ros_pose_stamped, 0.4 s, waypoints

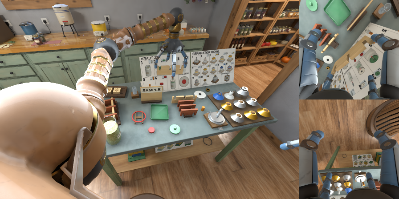R 584 -345 230, 0 0 -100, 0 100 0, 195, tips 0 -110 179, 109 0 179, 0 109 179, -109 0 179. L 797 400 269, -3 -3 -100, -63 77 -1, 178, tips 0 99 179, 117 0 176, 0 -98 180, -120 0 175. Base. Head 37 44. Camera 103 49 688, 57 44 -70, 61 -79 0
right_pose: {position: {x: 0.5839, y: -0.3449, z: 0.2304}, orientation: {x: 0.000, y: -1.000, z: 0.000, w: 0.001}}
right_gripper: {position: 0.1954}
right_thumb: {thumb_x: 0.0000, thumb_y: -0.1096, thumb_z: 0.1789}
right_index: {index_x: 0.1094, index_y: 0.0000, index_z: 0.1790}
right_middle: {middle_x: 0.0000, middle_y: 0.1094, middle_z: 0.1790}
right_ring: {ring_x: -0.1094, ring_y: 0.0000, ring_z: 0.1790}
left_pose: {position: {x: 0.7970, y: 0.4004, z: 0.2688}, orientation: {x: 0.336, y: -0.942, z: 0.010, w: 0.017}}
left_gripper: {position: 0.1775}
left_thumb: {thumb_x: 0.0000, thumb_y: 0.0989, thumb_z: 0.1794}
left_index: {index_x: 0.1166, index_y: 0.0000, index_z: 0.1765}
left_middle: {middle_x: 0.0001, middle_y: -0.0983, middle_z: 0.1796}
left_ring: {ring_x: -0.1202, ring_y: 0.0000, ring_z: 0.1753}
base: {forward: 0.0000, left: 0.0000, turn_left: 0.000}
head: {pan: 0.652, tilt: 0.768}

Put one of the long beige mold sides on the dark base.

right_pose: {position: {x: 0.5840, y: -0.3445, z: 0.2308}, orientation: {x: 0.000, y: -1.000, z: 0.000, w: 0.001}}
left_pose: {position: {x: 0.7593, y: 0.4834, z: 0.3056}, orientation: {x: 0.331, y: -0.943, z: 0.017, w: 0.028}}
left_gripper: {position: 0.1629}
left_thumb: {thumb_x: 0.0000, thumb_y: 0.0746, thumb_z: 0.1820}
left_index: {index_x: 0.1160, index_y: 0.0000, index_z: 0.1768}
left_middle: {middle_x: 0.0000, middle_y: -0.0630, middle_z: 0.1818}
left_ring: {ring_x: -0.1180, ring_y: 0.0000, ring_z: 0.1765}
base: {forward: 0.0001, left: 0.0000, turn_left: 0.000}
